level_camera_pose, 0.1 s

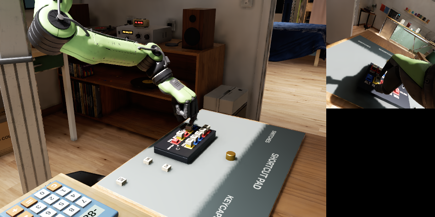R 72 372 836, 10 99 8, 82 -4 -58, 14, tips 15 26 124, 15 68 125, 7 44 70, -10 40 66. Base. Camera 445, 0 37 93, 100 0 0
R518593459510599508582496442014t500500500i500500500m500500500r500500500 B500500500

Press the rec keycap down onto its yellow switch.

R517593460510599509582497442014i500499500m500500502
